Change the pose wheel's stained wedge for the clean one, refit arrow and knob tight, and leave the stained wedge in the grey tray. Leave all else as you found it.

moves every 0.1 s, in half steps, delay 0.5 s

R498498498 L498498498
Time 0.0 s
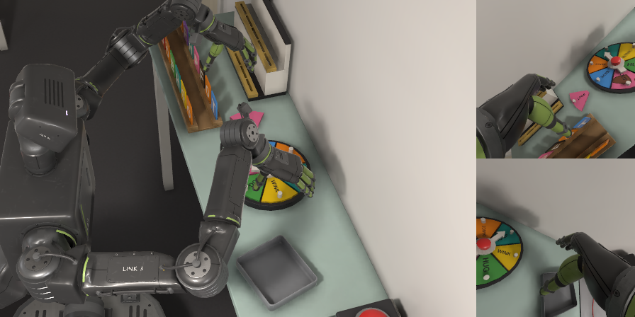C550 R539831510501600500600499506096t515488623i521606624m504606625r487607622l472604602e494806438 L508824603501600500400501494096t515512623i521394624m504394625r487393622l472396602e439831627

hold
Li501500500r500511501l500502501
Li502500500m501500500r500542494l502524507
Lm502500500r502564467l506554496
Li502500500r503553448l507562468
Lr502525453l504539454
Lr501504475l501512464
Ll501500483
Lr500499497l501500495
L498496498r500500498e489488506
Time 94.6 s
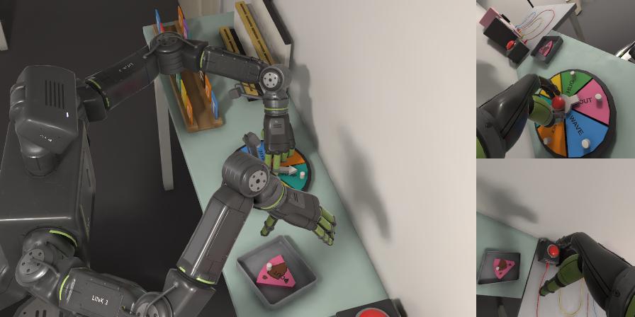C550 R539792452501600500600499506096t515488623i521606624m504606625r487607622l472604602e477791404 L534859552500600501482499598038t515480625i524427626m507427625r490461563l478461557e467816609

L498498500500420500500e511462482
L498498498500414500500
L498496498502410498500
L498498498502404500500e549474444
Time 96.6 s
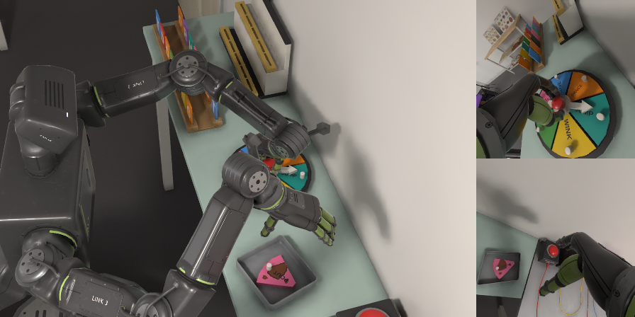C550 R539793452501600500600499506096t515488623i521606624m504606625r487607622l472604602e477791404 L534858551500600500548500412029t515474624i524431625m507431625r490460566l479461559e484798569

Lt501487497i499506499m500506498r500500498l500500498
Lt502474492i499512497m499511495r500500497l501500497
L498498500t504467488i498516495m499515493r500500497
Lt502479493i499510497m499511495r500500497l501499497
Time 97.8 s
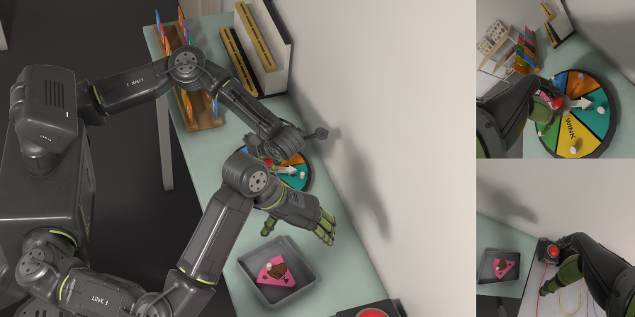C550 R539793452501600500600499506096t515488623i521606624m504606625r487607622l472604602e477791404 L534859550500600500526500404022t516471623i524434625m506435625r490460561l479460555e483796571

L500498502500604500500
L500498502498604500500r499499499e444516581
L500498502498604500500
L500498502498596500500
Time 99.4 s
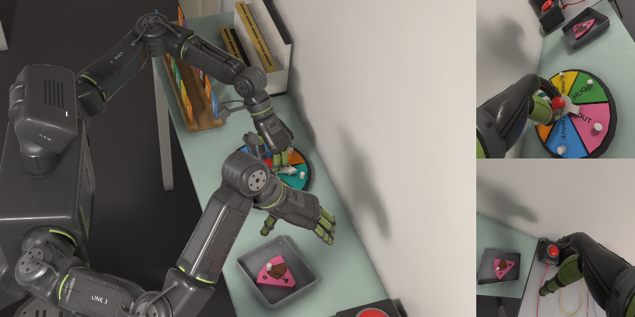C550 R539793452501600500600499506096t515488623i521606624m504606625r487607622l472604602e477791404 L534859552500600500442500581021t515471624i524435625m507435625r490457555l478458551e459808615

Lt500501500i500499500m500499500
L496496499t499503500i500497500m500497500
L496496499500500500500m500497500
hold
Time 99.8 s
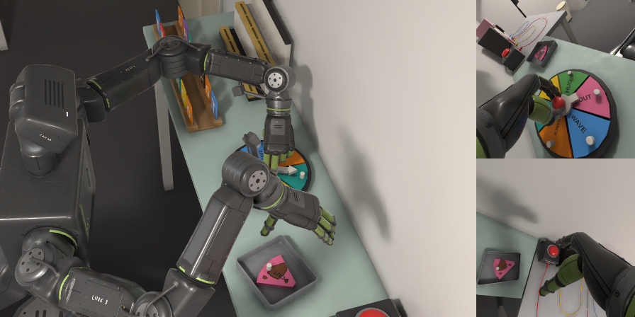C550 R539793452501600500600499506096t515488623i521606624m504606625r487607622l472604602e477791404 L534859552501600500512500599021t516471624i524435625m507435625r490457555l478458551e471818605

Li500501500
Li500501500
hold
hold
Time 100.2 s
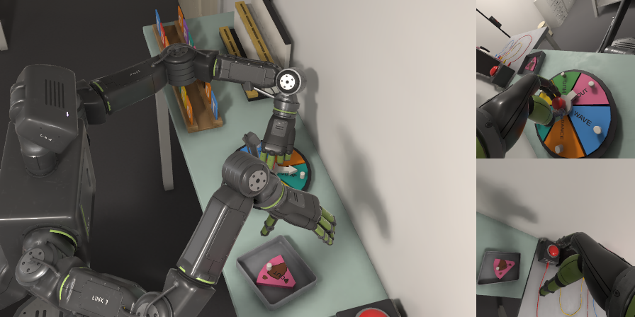C550 R539792452501600500600499506096t515488623i521606624m504606625r487607622l472604602e477791404 L534859551500600500529500596027t516474624i524432625m507433625r490457555l478458551e476818598

L498500502502456500500t500505500i500496500m500496500r500501502l500501501e475498536
L498500500502412500500t500506500i500494500m500495500r500503503
L496498501500398500500t500506500r500501505l501502505e431488575
L496498501500400500500t500502500r500501503l501501504
L498496500500406498500r500501507l501502504e452470542
L498496498498414498500r500501505l500501504
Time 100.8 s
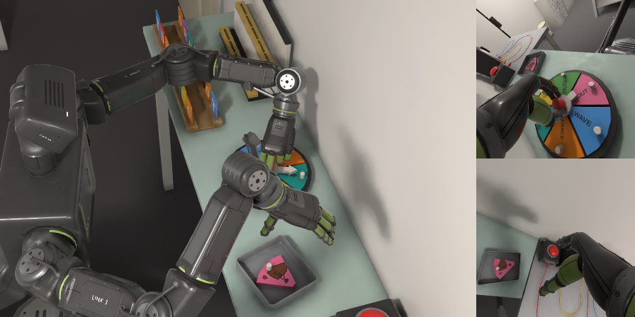C550 R539792452501600500600499506096t515488623i521606624m504606625r487607622l472604602e477791404 L534858551500600500529500596028t515475624i524432625m507431625r490457555l478458551e476818598

L498498498498418500500r500500505l500500504e477466514
L498500498500418500500r500500502
L498496498500418500500e499462494
L496496499500416500500
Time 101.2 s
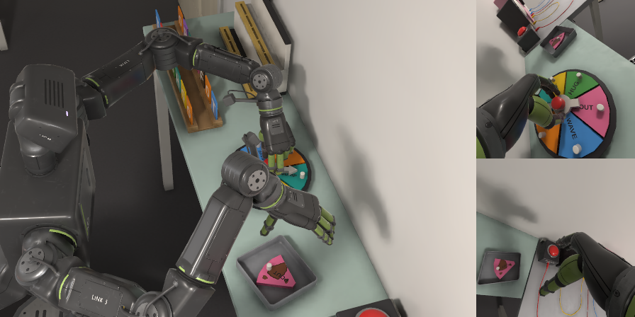C550 R539793452501600500600499506096t515488623i521606624m504606625r487607622l472604602e477791404 L534859552499600501461499592039t515481624i524426625m507427625r490459560l479460555e464816612

L498498500502412500500
L498500498502406500500e543474455
L500498498502398500500
L500496500502394500500
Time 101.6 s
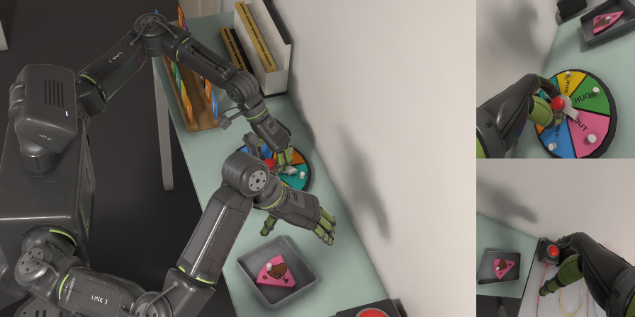C550 R539793452501600500600499506096t515488623i521606624m504606625r487607622l472604602e477791404 L534859551500600500414500552039t515480624i524426625m507426625r490460566l478461559e458809616

L498498500502394500500e559486419
L498498498502394500500
L498498498502394500500e553494410
L496500497502394502500e542476404
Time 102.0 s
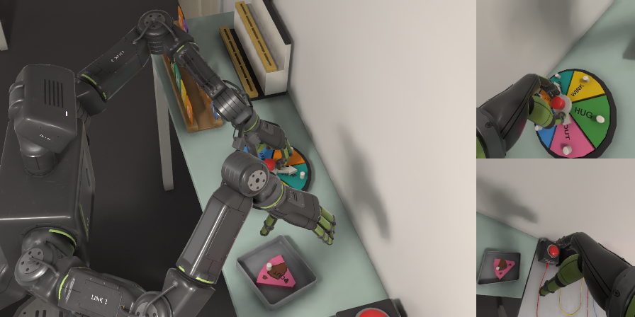C550 R539792452501600500600499506096t515488623i521606624m504606625r487607622l472604602e477791404 L534859551500600500401500489039t515480624i524426625m507426625r490460566l478461559e463802610

L496498499502394502500e530464404
L496494499502394500500t500499500i500501500m500501500e525476407
L498494500500394500500t501488498i499505499m500506498r500500499l501500499e525504421
L498496500500414500500t500498500i500501500m500501500r499500500l501500500
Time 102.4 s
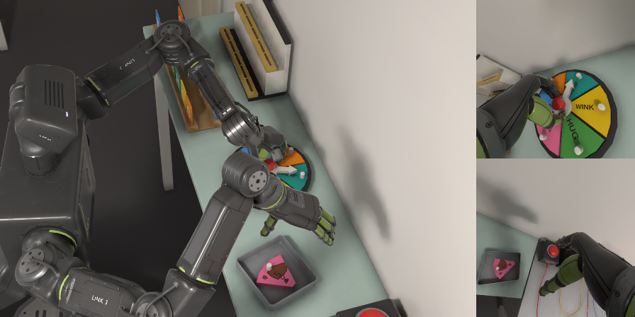C550 R539793452501600500600499506096t515488623i521606624m504606625r487607622l472604602e477791404 L534858551501600499437500422039t515480624i524426625m507426625r490460566l478461559e475799594

L498498500500456500500t501487498i499506499m499506498r500500498l500500499
Lt499503501i500501501m500500501r500500501l500500501
Lt500494499i500503499m500503499r500500499l500500499
Lt501486496i500506498m500506498r500499498l500500498
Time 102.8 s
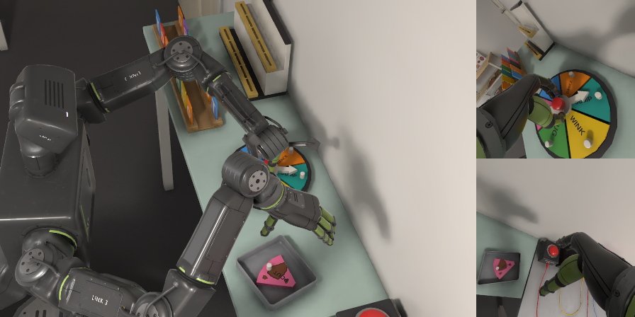C550 R539792452501600500600499506096t515488623i521606624m504606625r487607622l472604602e477791404 L534859551500600500512500401039t515480624i524426625m507426625r490460566l478461559e482794575

Lt503472490i499514496m499514495r500500497l501500497
L498500502500520500500t503471489i498515496m499514495r500500497
L497500504500560500500r500500497l501499498
L497498506500592500500i498515496m500513496l501500498e475462546
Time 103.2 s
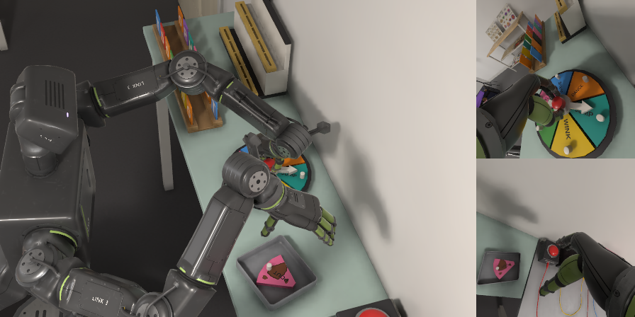C550 R539793452501600500600499506096t515488623i521606624m504606625r487607622l472604602e477791404 L534858550500600500550500413026t516472623i523431625m506431624r490460565l479461559e484797568

L499500506500604500500t502472489r500500497l500500498
L499500506500604500500r500500497l500500498
L499502504498604500500l500500498e460480572
L499502504498606500500
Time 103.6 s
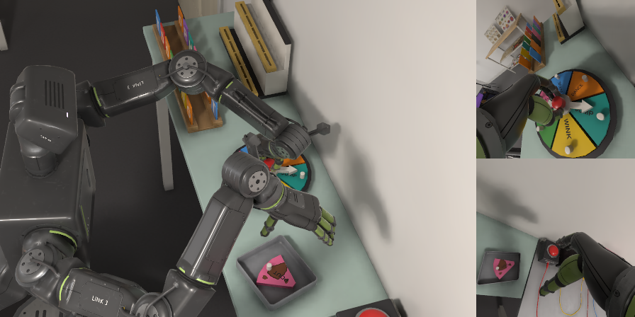C550 R539793452501600500600499506096t515488623i521606624m504606625r487607622l472604602e477791404 L534859550500600500544500410022t516470623i524432624m505434623r490460563l479461557e484796569

L499502504500606500500i498513496r500499498l500499498
L499502504500604500500e448510584
L500502502498604502500
L500502502498600502500r500499499l500499499e450526572
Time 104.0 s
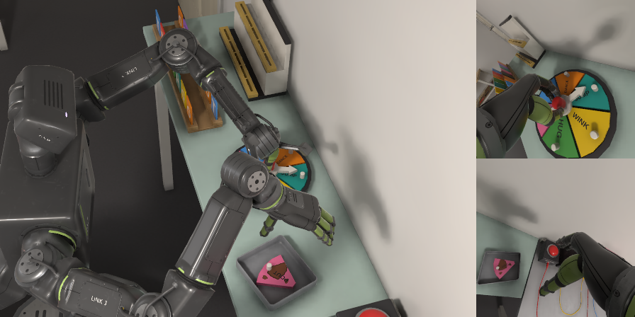C550 R539792451501600500600499506096t515488623i521606624m504606625r487607622l472604602e477791404 L534858551500600500473500404022t516471623i523434624m505435624r490460560l479460554e478789581

L500502502498594500500
L500502502498586498500
L500502500498580500500r499498499
L500502500498574500500e488530520
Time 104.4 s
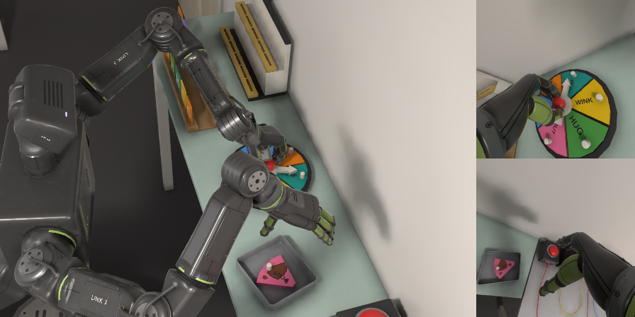C550 R539792452501600500600499506096t515488623i521606624m504606625r487607622l472604602e477791404 L534858551500600500413500451022t516471623i523434625m505435624r490459557l478459552e468789598

L500502500496572499500
L500500498498574500500e510568512
L500500498498578502500e524586502
L500502500498582502500e535580486
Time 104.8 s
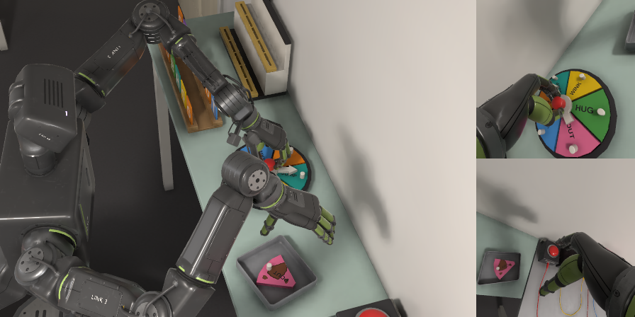C550 R539792452501600500600499506096t515488623i521606624m504606625r487607622l472604602e477791404 L534858551500600501402500520022t516471623i523433625m505435624r490458556l478458551e459795611

L500502500498592502500
L498502500498602502500
L498500498498606502500
L498500498498590502500t500482494i499509498m500508497
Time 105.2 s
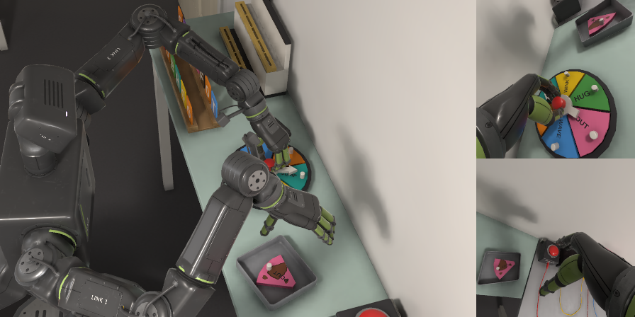C550 R539792452501600500600499506096t515488623i521606624m504606625r487607622l472604602e477791404 L534858552501600501427500569022t516471623i523434625m505435624r490457556l478458551e458804615

L496500497500550502500t500497500i500502500m500501500
Lt500502500i500498500m500498500
hold
hold
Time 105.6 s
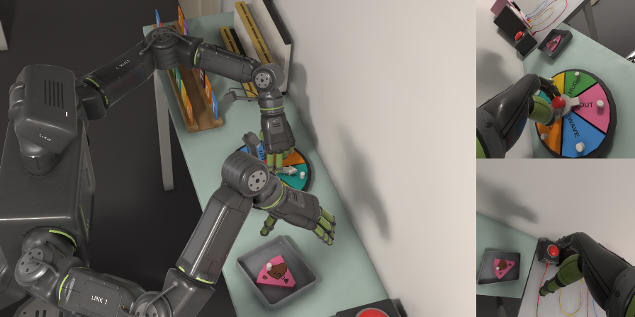C550 R539792452501600500600499506096t515488623i521606624m504606625r487607622l472604602e477791404 L534858552501600501486499599022t516470623i523433625m505435624r490457556l478458551e467816608

hold
Li500502500
Lt499501501i501498501m501498501r500502505l501502504
Lt499498500i501500500m501500500r500503510l501503508
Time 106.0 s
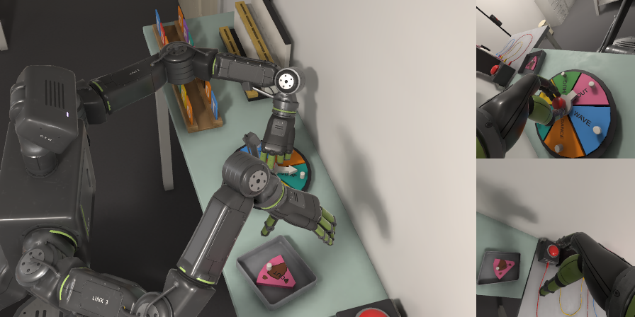C550 R539793452501600500600499506096t515488623i521606624m504606625r487607622l472604602e477791404 L534858552501600500528500596025t516472624i523432625m505434625r490457556l478458551e475817599

Lt500493499i500502500m501503500r500502506l501502506
Lt500501500i500501500m500500501r500501506l500501505
Lr500500502
Lt499503500
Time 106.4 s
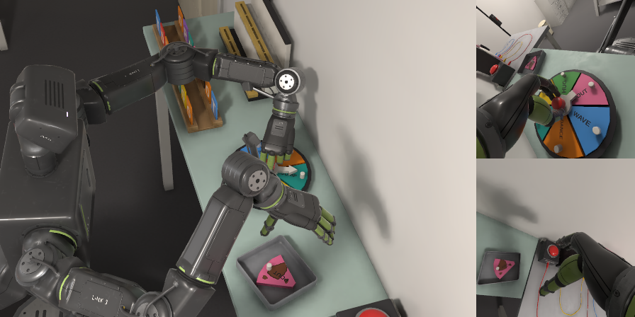C550 R539792452501600500600499506096t515488623i521606624m504606625r487607622l472604602e477791404 L534859552500600500528500596027t516473624i523432625m505432624r490457556l478458551e475818599

Lr500500501
L498498498t500501500
Lm500500499
hold
hold
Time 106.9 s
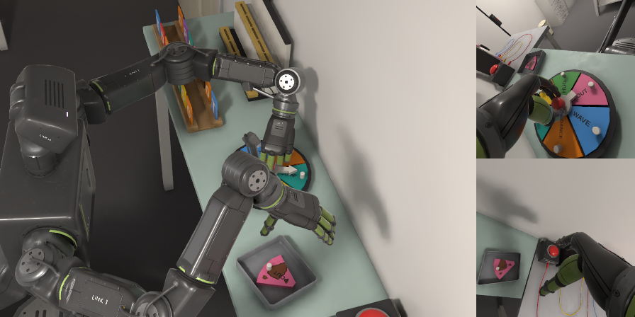C550 R539792452501600500600499506096t515488623i521606624m504606625r487607622l472604602e477791404 L534859552500600500528500596028t515474624i524432625m506431626r490460565l478461559e475818599

L498498500500456500500t500503500i500496500m500496500
L498498500500414500500t500504500i500495500m500495500e445494569
L495498503500398500500t500504500
L496496501500398498500e441478558
L498498498498406498500i500499500e452464540
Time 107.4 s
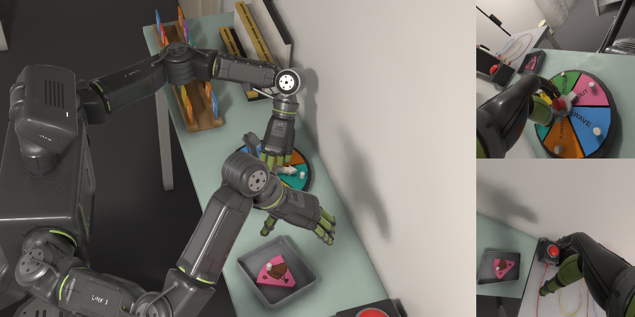C550 R539793452501600500600499506096t515488623i521606624m504606625r487607622l472604602e477791404 L534859551500600500528500596029t515476624i524432625m506432625r490460566l478461559e475818599

L498496498498414498500
L498498498500418500500
L498496498500420500500
L498498498500422500500e501464492
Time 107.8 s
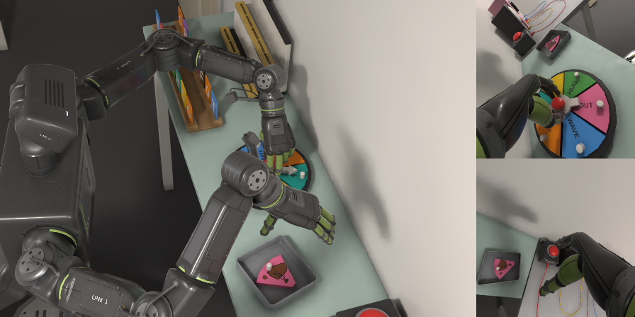C550 R539792452501600500600499506096t515488623i521606624m504606625r487607622l472604602e477791404 L534859552499600501469499595038t515480624i524427625m506427625r490460566l478461559e466816610

L498498500500420500500
L498498500500414500500
L498498498502406500500e538472456
L500496498502400500500
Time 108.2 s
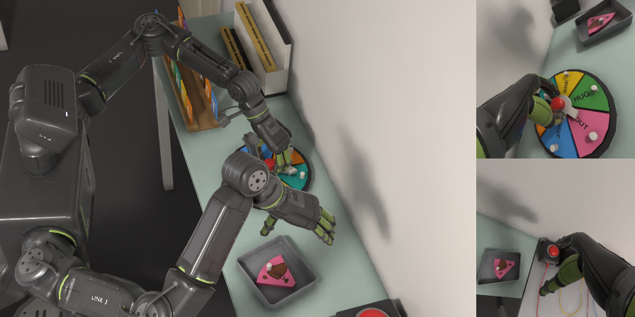C550 R539792452501600500600499506096t515488623i521606624m504606625r487607622l472604602e477791404 L534859551500600501418499557039t515480624i524426625m506427625r490460566l478461559e458809616

L500496498502396498500
L498498500502394500500e559482419
L498498500502394500500
L498496498502394500500
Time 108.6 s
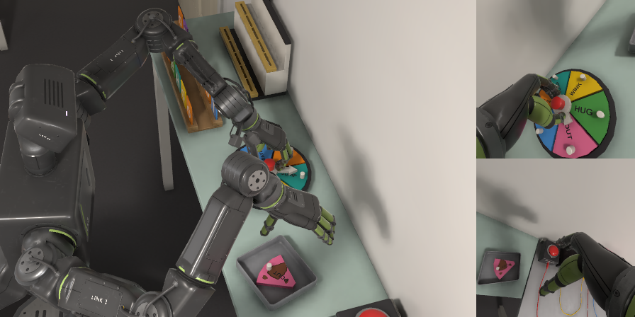C550 R539792452501600500600499506096t515488623i521606624m504606625r487607622l472604602e477791404 L534859551500600499400500499039t515480624i524426625m506427625r490460566l478461559e461803613

L496500497502394502500e543488408
L496500499500394502500e534472403
L498494500500394500500t500498500i500501500e527482409
L498496498500394500500t501489498i499506499m500505499r500500499l501499499
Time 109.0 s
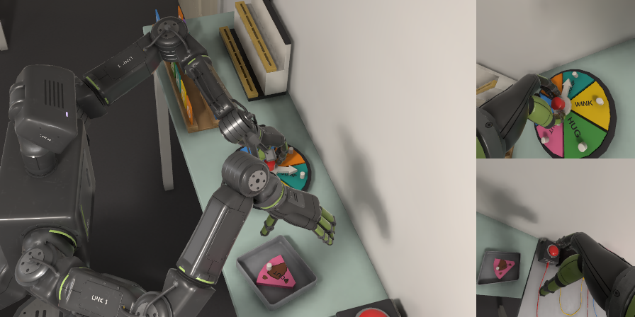C550 R539792452501600500600499506096t515488623i521606624m504606625r487607622l472604602e477791404 L534859551501600499429500430039t515480624i524426625m506427625r490460566l478461559e472798598

L498496498500412500500t500498500i500501500m500501500r501500500l501500500
L496500499500452502500t501487498i499507499m500507499r500500498l500499499e511518472
Lt500501500i500501500m500500501r500500501l500500501
Lt501489498i499506499m500506499r500500498l500500499
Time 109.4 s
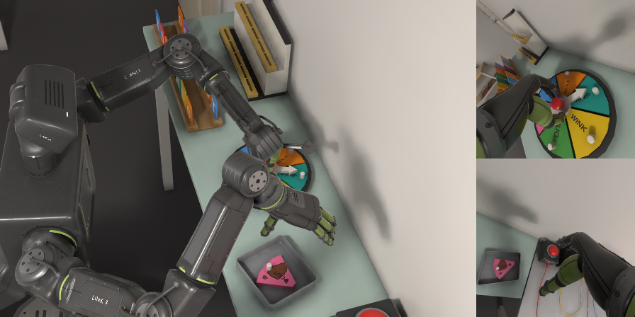C550 R539793452501600500600499506096t515488623i521606624m504606625r487607622l472604602e477791404 L534859551500600500500500400039t515480624i524426625m506427625r490460566l478461559e480795580

Lt502481494i499511497m500510496r500500497l500500497
Lt503472490i498515496m500514495r500500497l501500497
L500498502500516500500t502474490r500500497l501499497
L499496504500556500500t502473489i498517495m499514495r500500497l501499498
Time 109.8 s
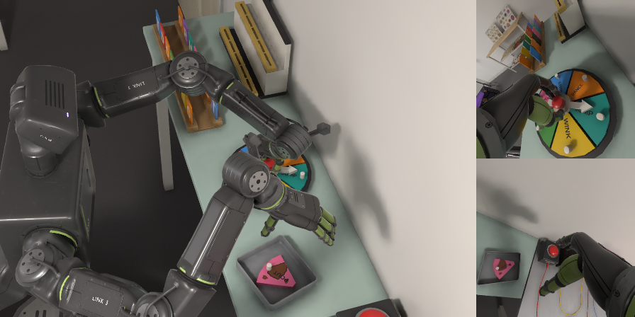C550 R540793452501600500600499506096t515488623i521606624m504606625r487607622l472604602e477791404 L534859550500600500549500413026t516472623i523430625m506431624r490460565l479461559e484798568

L497496504500590498500l500500498
L499498504500602498500r500500497l500500498e469462557
L499498504500604500500t503473489l500500498
L499498504500604500500
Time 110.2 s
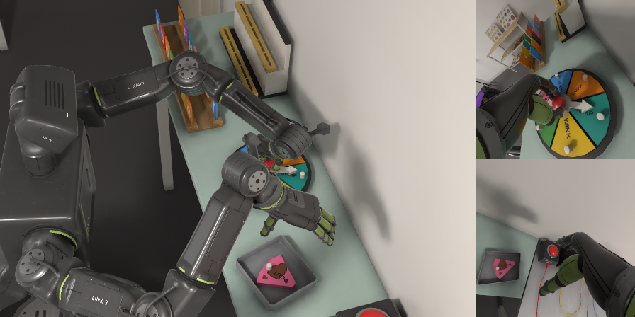C550 R539793452501600500600499506096t515488623i521606624m504606625r487607622l472604602e477791404 L534859550500600500548500412022t516469623i523431625m506433624r490460563l479461556e484798568

L501498504500604500500t504472488r500499498l500499498e457490578
L501498504498604500500
L502498502498604500500e448506582
L502498502498606500500t504471488m501512495r499499499l500499499
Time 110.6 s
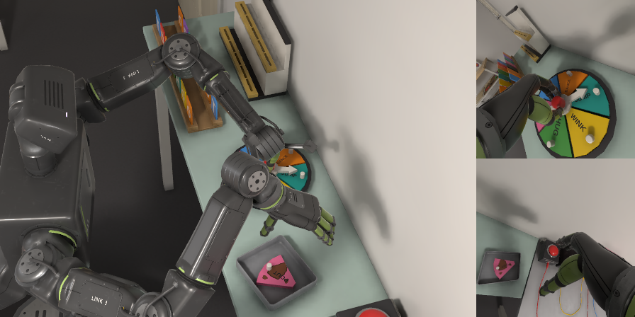C550 R539792452501600500600499506096t515488623i521606624m504606625r487607622l472604602e477791404 L534859550500600500485500401021t515469623i523432625m505434624r490460559l479460554e480792577

L502498500498602500500e448524572
L502498500498594498500
L500498498498590498500r500498499
L500498498498582500500e476526532
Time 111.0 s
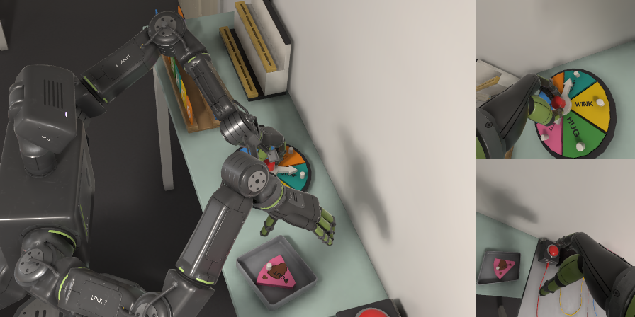C550 R539792452501600500600499506096t515488623i521606624m504606625r487607622l472604602e477791404 L534859551500600500419500441021t515470623i523433625m505434624r490459557l478459552e471790594

L500498498496576499500
L501498496496574499500
L501498496498574498500e510564510
L501496494498576498500e522584502
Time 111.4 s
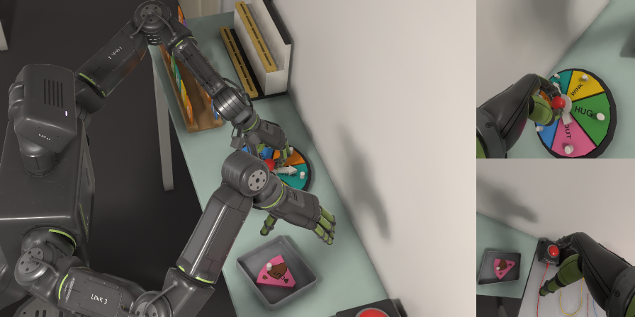C550 R539792452501600500600499506096t515488623i521606624m504606625r487607622l472604602e477791404 L534859551500600501401500510022t515470623i523433625m506434624r490458556l478458551e461794609

L501496496498582500500e531582487
L501496496498592502500
L499496496500602502500
L499496496498606500500
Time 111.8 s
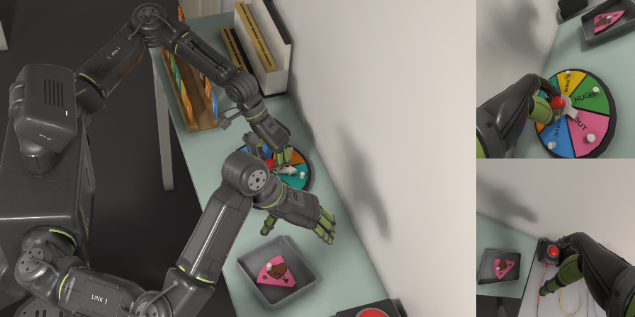C550 R539792452501600500600499506096t515488623i521606624m504606625r487607622l472604602e477791404 L534859552500600501422499563022t515470623i523434625m506434624r490457556l478458551e458801614

L497494495498590502500t501481494i499509498m499507498
L497494495498550502500t500497500i500502500m500501500
Lt500502500i500498500m500498500
hold
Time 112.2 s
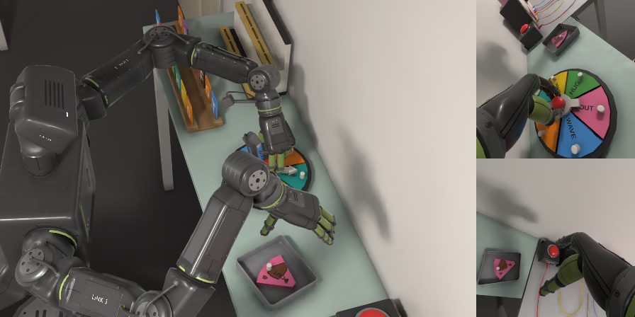C550 R539793452501600499600499506096t515488623i521606624m504606625r487607622l472604602e477791404 L534859552500600501475499597021t516470623i523434625m506434624r490457556l478458551e464816612

hold
hold
Li500502500m500501500
hold
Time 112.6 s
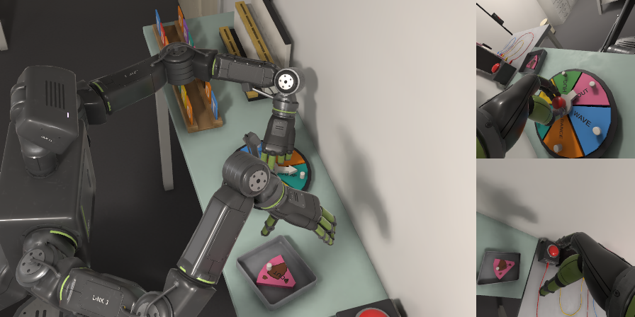C550 R539793452501600500600499506096t515488623i521606624m504606625r487607622l472604602e477791404 L535859551501600499526500596024t517472624i524433625m506434624r490457556l478458551e475818599

hold
L496498499502456500500t499504499i500496500m500496500r500502502l500501502e475494536
L498500500502414500500t499506500i500493500m500494501r500502504l500502504
L496498501500398500500t499506500m500494501r500503505l501503504
L496500501500398500500t499504501r500501506l501501505e441476556
L498498500500406498500t500501500i500499500m500498500
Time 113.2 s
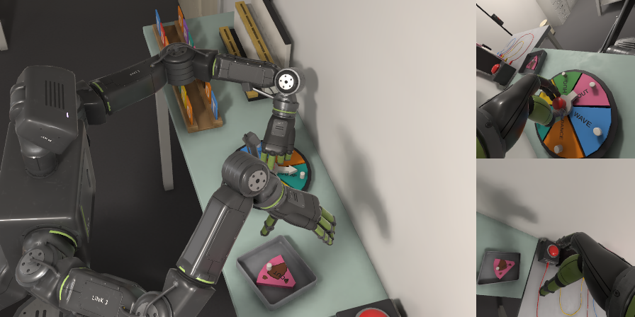C550 R539792452501600500600499506096t515488623i521606624m504606625r487607622l472604602e477791404 L534859551500600500526500596027t516474624i524433625m506433624r490457556l478458551e475818599

L498498500500416498500t500500501m500499500r500500504l500500503e465462524
L498498498498420500500
L496498499500420500500r500500502l500500502
L496498499500418500500e504466491
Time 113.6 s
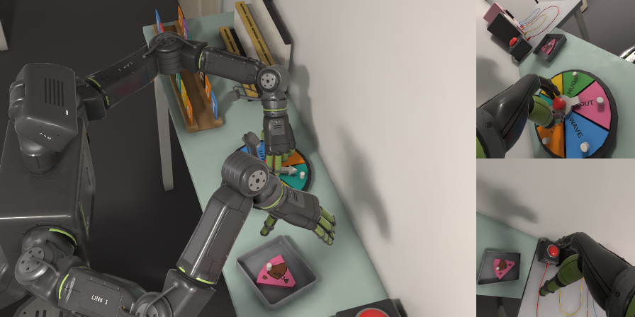C550 R539792452501600500600499506096t515488623i521606624m504606625r487607622l472604602e477791403 L534859551499600501477499597037t515479624i524427625m506428625r490459559l478460554e466817610

L498498498500414500500r500500501
L500498498500412500500
L500498498502406500500e540474457
L498498500502400500500
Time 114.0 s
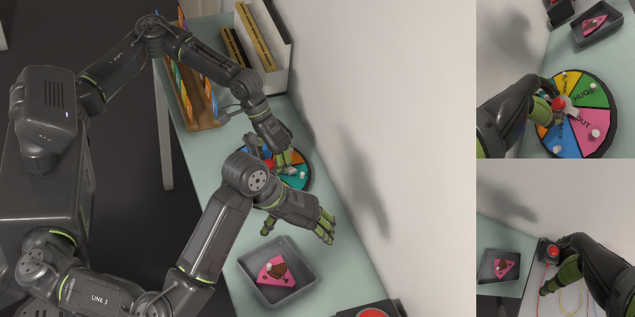C550 R539792452501600500600499506096t515488623i521606624m504606625r487607622l472604602e477791404 L534859551500600500422500563040t515481624i524426625m506426625r490460565l478461558e458809616

L498498500502396500500
L498498500502394500500e559484419
L498498498502394500500
L498498498504394501500e551494412
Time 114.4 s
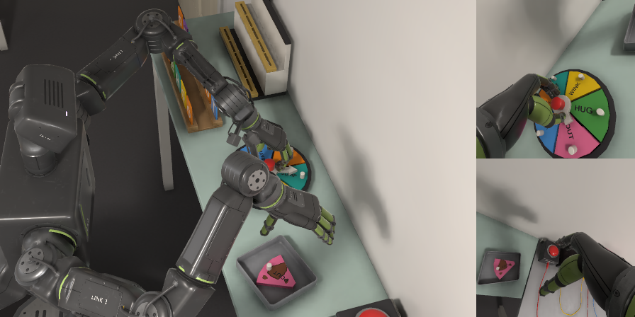C550 R539792452501600500600499506096t515488623i521606624m504606625r487607622l472604602e477791404 L534859551500600500400500505040t515481625i524426625m506426625r490460566l478461559e461803612

L496500497502394502500e540476406
L496498499502394502500e529470406
L498494500502394500500t500496499i500504500m500504500e526486411
L498496498500396500500e525504419
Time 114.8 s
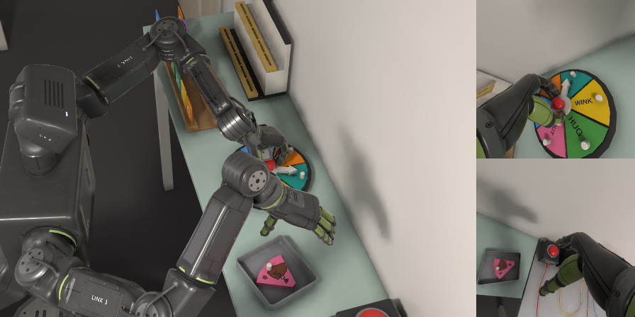C550 R539792452501600500600499506096t515488623i521606624m504606625r487607622l472604602e477791404 L534859551500600499424500435040t515481625i524426625m506426625r490460566l478461559e472799598

L498496498500416500500
L498498500500458500500t500493499m500502499
Lt501485497i499505499m500506498r500500497l501500498
Lt502478494i499509498m500509497
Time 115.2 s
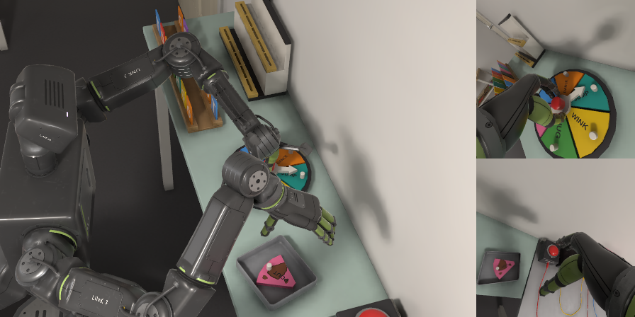C550 R539793452501600500600499506096t515488623i521606624m504606625r487607622l472604602e477791404 L534859551500600500493500400040t515481625i524426625m506426625r490460566l478461559e481795579

Lt502483495i499508498r500500497l501500497
L498498502500500500500t502475490i499513496m499512495r500500497
L498498502500518500500t502475490r500500497l501500498
L497498504500558500500t503473489i498516496m499515495r500500497l500500498
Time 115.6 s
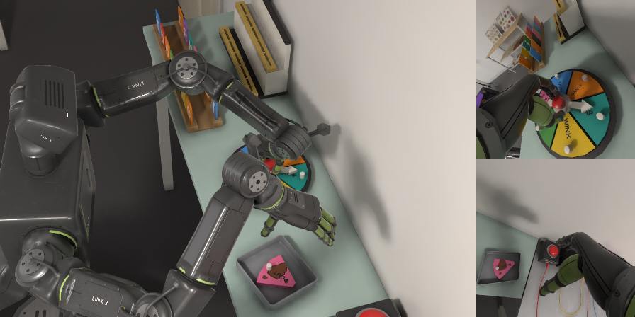C550 R539793452501600500600499506096t515488623i521606624m504606625r487607622l472604602e477791404 L534859550500600501549500413032t515476624i524429625m506430625r490460566l478461559e484797567

L497498506498590500500r500500497l500500498e475462546
L497498506498602500500i498515496m500514495l500500498
L499500504500602500500r500499497l500499498
L499500504500602500500e463478567
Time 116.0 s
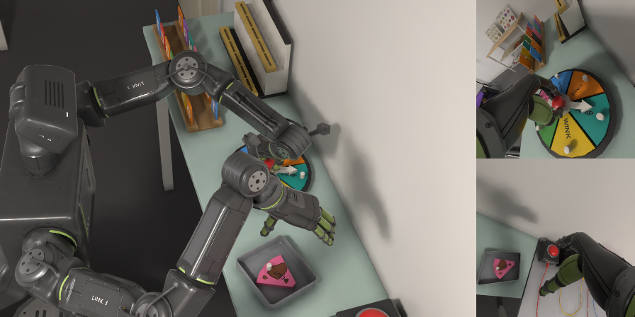C550 R539793452501600500600499506096t515488623i521606624m504606625r487607622l472604602e477791404 L534859550500600500549500413023t516469623i524431625m506432624r490460562l479461557e484797567

L499500504500602500500
L501500504500602500500t502472489r500499499l500499498
L501500504498602500500e450508582
L502500502498602500500
